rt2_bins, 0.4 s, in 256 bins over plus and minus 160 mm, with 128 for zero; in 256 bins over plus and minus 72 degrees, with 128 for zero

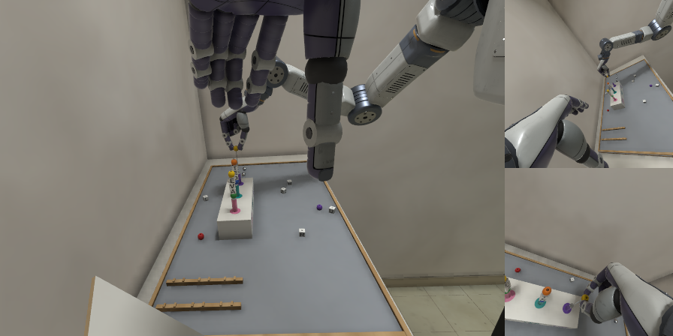R 561 -339 188, 2 9 -100, 96 -27 0, 3, tips 15 33 124, 16 58 126, 6 45 62, -10 43 56, -22 41 51. L 479 151 363, 11 -23 -97, -40 88 -26, 96, tips 15 12 123, 21 -106 124, 4 -106 125, -13 -107 122, -28 -104 102. Base. Camera 493 349 408, 3 -92 -39, -100 -1 -7

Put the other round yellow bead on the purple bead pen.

0 128 128 109 128 128 128 255 128 128 128 128 128 128 128 128 128 128 128 128 128 128 128 128 128 128 128 128 128 0 128 128 128 128 128 128 128 128 128 128 128 128 128 128 128 128 128 128
